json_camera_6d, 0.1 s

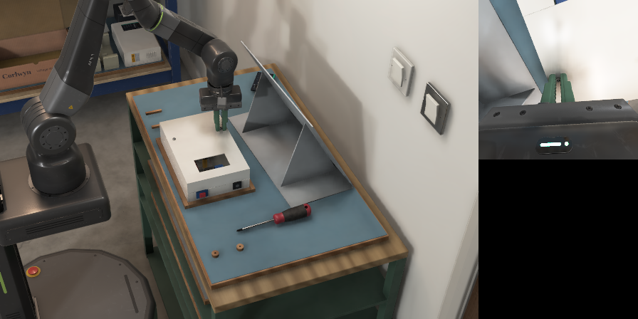R -52 -94 2007, -1 75 66, -99 10 -12, 7. Base. Camera 1370, 1 -75 -66
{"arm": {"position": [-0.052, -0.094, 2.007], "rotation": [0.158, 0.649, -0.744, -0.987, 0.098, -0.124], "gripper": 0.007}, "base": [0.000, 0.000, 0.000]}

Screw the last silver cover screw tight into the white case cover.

{"arm": {"position": [-0.052, -0.095, 2.007], "rotation": [-0.249, 0.634, -0.732, -0.969, -0.172, 0.180], "gripper": 0.018}, "base": [0.000, 0.000, 0.000]}
